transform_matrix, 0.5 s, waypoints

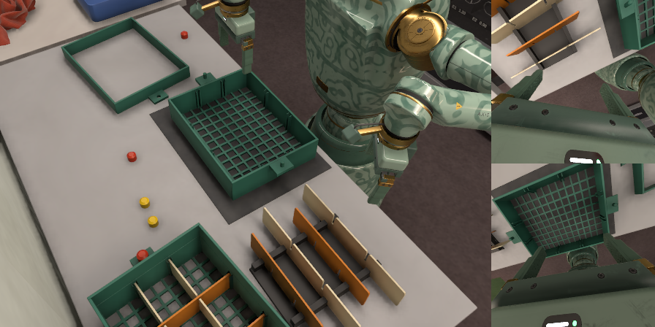R 439 -8 245, 0 0 -100, 0 -100 0, 110. L 347 422 210, 5 -9 -100, -57 -82 4, 110. Base. Camera 833 782 935, -29 -55 -79, -88 47 0
right matrix: 1.000 0.000 -0.001 0.439 0.000 -1.000 0.002 -0.008 -0.001 -0.002 -1.000 0.245; gripper: 0.110
left matrix: 0.821 -0.569 0.048 0.347 -0.564 -0.821 -0.087 0.422 0.089 0.045 -0.995 0.210; gripper: 0.110
base: 0.000 0.000 0.000

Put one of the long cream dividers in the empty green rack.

right matrix: 1.000 0.000 0.000 0.439 0.000 -1.000 0.001 -0.008 0.000 -0.001 -1.000 0.245
left matrix: 0.340 -0.940 0.019 0.384 -0.939 -0.341 -0.049 0.453 0.053 -0.002 -0.999 0.159
